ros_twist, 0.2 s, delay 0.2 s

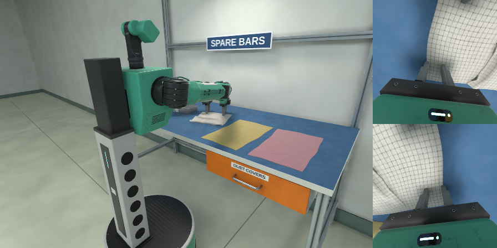R 787 -29 814, 0 0 -100, 96 28 0, 32. L 750 109 814, 0 0 -100, -95 -30 0, 32. Base. Camera -522 -899 1332, 66 66 -36, 69 -72 -5

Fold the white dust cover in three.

right_twist: {linear: {x: 0.000, y: 0.000, z: -0.007}, angular: {x: 0.00, y: 0.00, z: 0.00}}
right_gripper: {position: 0.032}
left_twist: {linear: {x: 0.000, y: 0.003, z: -0.001}, angular: {x: 0.00, y: 0.00, z: 0.00}}
left_gripper: {position: 0.032}
cmd_vel: {linear: {x: 0.000, y: 0.000}, angular: {z: 0.00}}
